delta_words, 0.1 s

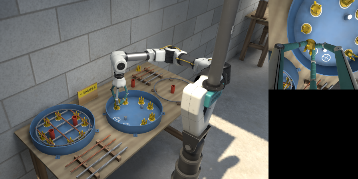R -62 981 1241, 0 100 1, 74 1 -67, 17, tips 0 -27 200, 7 5 200, -8 4 200. Base. Camera 1073, 2 57 82, 100 -4 0

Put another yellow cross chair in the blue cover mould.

R left 3 down 30 near 54 tipnear 1 ccw 1 close 15t500513497i497491497m504491497
